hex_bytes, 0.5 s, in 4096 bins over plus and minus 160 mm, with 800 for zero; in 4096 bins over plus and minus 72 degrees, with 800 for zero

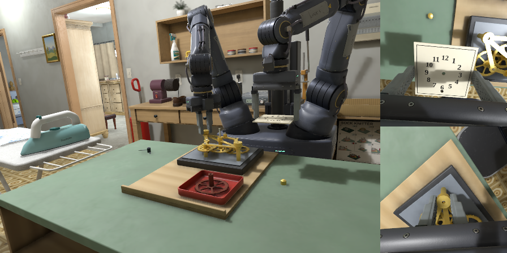R 35 220 892, 0 100 0, 92 0 40, 22. L 228 153 729, 0 100 0, -85 0 53, 99. Base. Camera 311, -2 22 97, 100 8 0

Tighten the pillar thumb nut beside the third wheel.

80080080080080080AB0A800800800800800800308800800800
